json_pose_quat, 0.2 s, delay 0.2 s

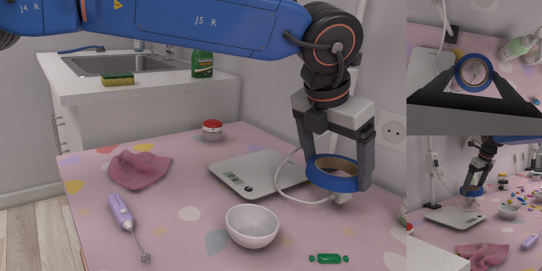R 592 -825 90, 29 -28 -91, -70 -72 0, 111. Camera 28 -692 365, 90 22 -38, 25 -97 2
{"arm": {"position": [0.592, -0.825, 0.090], "rotation": [0.076, 0.906, -0.368, 0.192], "gripper": 0.111}}

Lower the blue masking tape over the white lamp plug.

{"arm": {"position": [0.596, -0.840, 0.085], "rotation": [0.078, 0.906, -0.368, 0.194], "gripper": 0.101}}
